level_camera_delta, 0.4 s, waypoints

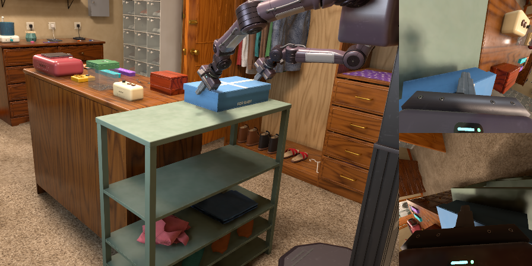R 312 379 1974, -40 78 48, 54 62 -57, 0. L 15 387 1697, -44 78 44, -54 -62 57, 0. Base. Camera 1362, 2 33 94, 100 -5 0

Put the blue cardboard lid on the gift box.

R498503497500500500500 L503500503500500500500 B500500500
